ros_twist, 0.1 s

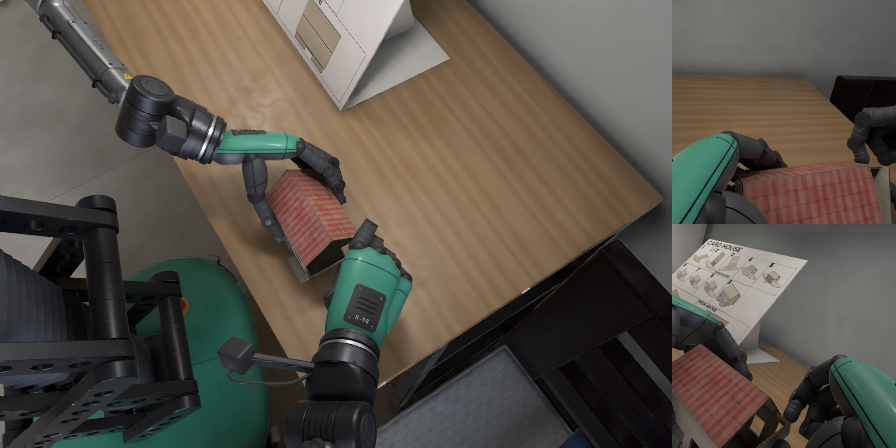R 425 -80 57, 9 60 -79, 63 58 52, 6, tips 17 32 106, 18 62 108, 7 44 74, -10 40 66, -22 39 60. L 391 -2 45, 24 -69 -68, -96 -25 -9, 71, tips 16 -4 125, 21 -91 125, 4 -90 125, -12 -86 122, -28 -89 109. Base. Camera 362 -306 659, 9 41 -91, 96 -28 -3

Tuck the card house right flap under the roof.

right_twist: {linear: {x: -0.015, y: 0.008, z: 0.002}, angular: {x: 0.00, y: 0.00, z: 0.00}}
right_gripper: {position: 0.006}
right_thumb: {thumb_x: 0.000, thumb_y: 0.000, thumb_z: 0.000}
right_index: {index_x: 0.000, index_y: 0.000, index_z: 0.000}
right_middle: {middle_x: 0.000, middle_y: 0.000, middle_z: 0.000}
right_ring: {ring_x: 0.000, ring_y: 0.000, ring_z: 0.000}
right_little: {little_x: 0.000, little_y: 0.000, little_z: 0.000}
left_twist: {linear: {x: 0.000, y: 0.000, z: 0.000}, angular: {x: 0.00, y: 0.00, z: 0.00}}
left_gripper: {position: 0.056}
left_thumb: {thumb_x: 0.000, thumb_y: 0.000, thumb_z: 0.000}
left_index: {index_x: 0.000, index_y: 0.000, index_z: 0.000}
left_middle: {middle_x: 0.000, middle_y: 0.000, middle_z: 0.000}
left_ring: {ring_x: 0.000, ring_y: 0.000, ring_z: 0.000}
left_little: {little_x: 0.000, little_y: 0.000, little_z: 0.000}
cmd_vel: {linear: {x: 0.000, y: 0.000}, angular: {z: 0.00}}
